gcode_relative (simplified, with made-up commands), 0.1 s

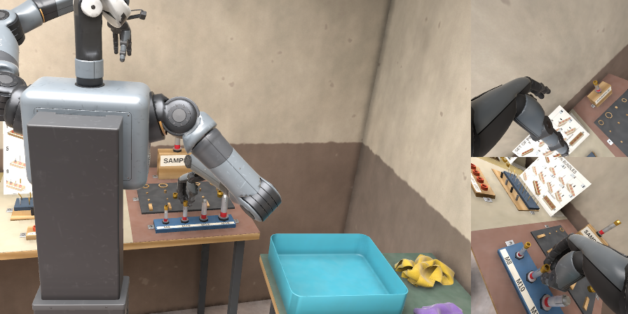R 389 -263 89, 0 0 -100, 81 59 0, 14, tips 17 31 123, 25 62 124, 6 62 125, -13 40 66. L 611 -22 546, 0 0 -100, -100 0 0, 96, tips 17 13 122, 29 -106 123, 6 -107 125, -18 -107 121. Camera -1084 -204 875, 92 -13 -38, -11 -99 9

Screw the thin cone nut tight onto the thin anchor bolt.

T1 G91 G1 X-0.5 Y1.2 Z-0.1 A0.0 B0.0 C0.0 S14.5
T2 G91 G1 X0.0 Y0.2 Z0.0
